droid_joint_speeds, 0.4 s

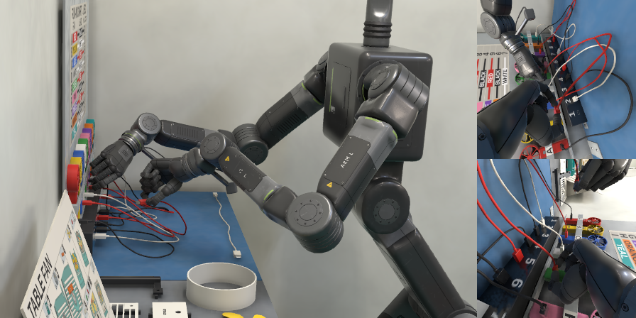R joints 41 15 -21 68 64 -54 -105, 660 -123 103, 76 7 -64, -5 100 5, 2, tips 19 35 106, 18 59 108, 7 45 63, -11 43 56, -23 42 51. L joints 36 24 -52 108 10 -59 -25, 530 50 120, 71 26 -65, -34 94 0, 5, tips 16 -33 107, 20 -60 107, 6 -45 62, -10 -43 56, -22 -42 51. Torso joints 338. Base. Camera 551 1601 601, -15 -96 -23, -99 14 6

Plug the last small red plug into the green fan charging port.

[0.00, -0.02, 0.08, -0.13, 0.22, 0.02, -0.19, 1.00, 0.001, 0.010, -0.009, 0.002, -0.007, -0.007, 0.000, 0.000, 0.000, 0.000, 0.000, 0.000, 0.000, 0.000, 0.000, 0.00, 0.00, 0.00, 0.00, 0.00, 0.00, 0.00, 1.00, 0.000, 0.000, 0.000, 0.000, 0.000, 0.000, 0.000, 0.000, 0.000, 0.000, 0.000, 0.000, 0.000, 0.000, 0.000, 0.000, 0.000, 0.000, 0.000]
